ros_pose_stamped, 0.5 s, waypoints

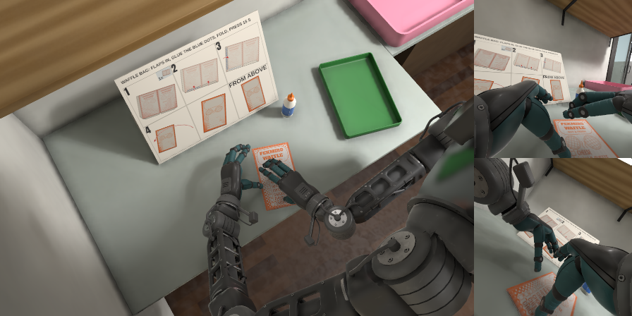R 338 117 928, 56 -6 -83, 82 -8 56, 96, tips 15 -12 123, 21 106 124, 4 107 125, -13 107 121. L 418 122 937, -9 -76 -64, -82 42 -39, 96, tips 15 12 123, 21 -104 125, 4 -106 125, -13 -107 122. Base. Camera 195 457 2070, 23 -27 -94, -76 -65 0
right_pose: {position: {x: 0.3383, y: 0.1172, z: 0.9281}, orientation: {x: 0.709, y: 0.641, z: 0.196, w: 0.218}}
right_gripper: {position: 0.0960}
right_thumb: {thumb_x: 0.0149, thumb_y: -0.0119, thumb_z: 0.1231}
right_index: {index_x: 0.0211, index_y: 0.1058, index_z: 0.1242}
right_middle: {middle_x: 0.0045, middle_y: 0.1066, middle_z: 0.1252}
right_ring: {ring_x: -0.0125, ring_y: 0.1069, ring_z: 0.1211}
left_pose: {position: {x: 0.4177, y: 0.1216, z: 0.9372}, orientation: {x: 0.407, y: -0.809, z: 0.356, w: 0.232}}
left_gripper: {position: 0.0960}
left_thumb: {thumb_x: 0.0148, thumb_y: 0.0122, thumb_z: 0.1228}
left_index: {index_x: 0.0208, index_y: -0.1038, index_z: 0.1249}
left_middle: {middle_x: 0.0039, middle_y: -0.1063, middle_z: 0.1253}
left_ring: {ring_x: -0.0126, ring_y: -0.1067, ring_z: 0.1219}
base: {forward: 0.0000, left: 0.0000, turn_left: 0.000}

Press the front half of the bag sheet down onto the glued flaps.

right_pose: {position: {x: 0.3386, y: 0.1170, z: 0.9184}, orientation: {x: 0.709, y: 0.641, z: 0.196, w: 0.218}}
right_thumb: {thumb_x: 0.0152, thumb_y: -0.0127, thumb_z: 0.1226}
right_index: {index_x: 0.0207, index_y: 0.1054, index_z: 0.1243}
right_middle: {middle_x: 0.0044, middle_y: 0.1065, middle_z: 0.1252}
right_ring: {ring_x: -0.0126, ring_y: 0.1068, ring_z: 0.1212}
left_pose: {position: {x: 0.4852, y: 0.0617, z: 0.9356}, orientation: {x: 0.394, y: -0.815, z: 0.351, w: 0.238}}
left_thumb: {thumb_x: 0.0143, thumb_y: 0.0125, thumb_z: 0.1227}
left_index: {index_x: 0.0209, index_y: -0.1055, index_z: 0.1241}
left_middle: {middle_x: 0.0039, middle_y: -0.1061, middle_z: 0.1252}
left_ring: {ring_x: -0.0125, ring_y: -0.1055, ring_z: 0.1217}
base: {forward: 0.0000, left: 0.0001, turn_left: 0.000}
